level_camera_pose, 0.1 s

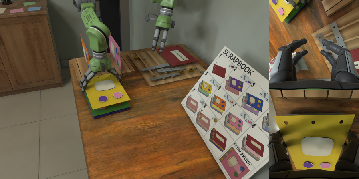R -152 607 860, -3 100 -1, 92 3 38, 126, tips 18 -86 138, 18 86 138, -18 85 138, -18 -87 138. L 109 480 981, -20 94 -29, 16 32 93, 40, tips 18 28 146, 18 -28 147, -18 -28 146, -18 28 147. Base. Camera 654, 0 59 81, 100 0 0
R462652465497600499592503538126t500500500i500500500m500500500r500500500 L527620495480594471516532593040t500500500i500500500m500500500r500500500 B500500500

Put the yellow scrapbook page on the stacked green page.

R462652465497600499592504538126t500531510i500459511m500465510r500541511 L527620495480594471517532593040t500499500r500501500
